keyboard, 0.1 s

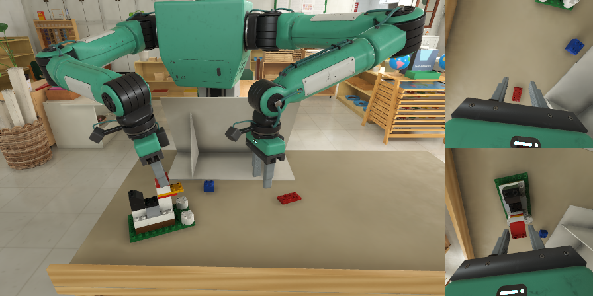R -150 335 520, 20 98 8, -35 -1 94, 41. L 97 365 555, 0 100 0, -36 0 93, 46. Base. Camera 1211, -1 45 89, 100 1 0

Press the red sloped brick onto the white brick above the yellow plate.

R> d1 r2
